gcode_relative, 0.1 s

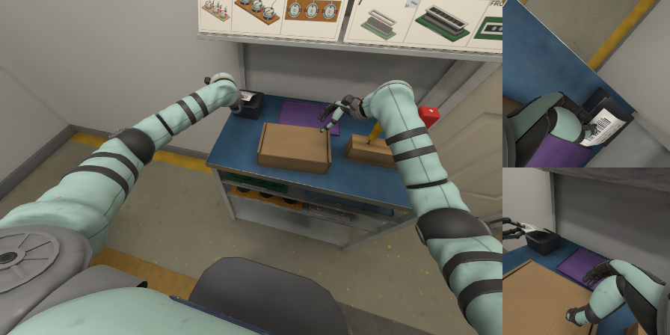R 649 -67 145, -15 51 -85, 99 11 -10, 50, tips 13 8 104, 18 70 106, 4 70 105. L 741 249 128, 98 -2 -21, 21 0 98, 0, tips 13 -34 104, 18 -41 105, 4 -42 105. Base. Camera 159 22 563, 52 18 -83, 27 -96 -4

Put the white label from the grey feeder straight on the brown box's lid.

T1 G91 G1 X0.4 Y0.0 Z-0.2 A0.0 B0.0 C0.0 S49.6
T2 G91 G1 X0.6 Y1.0 Z0.7
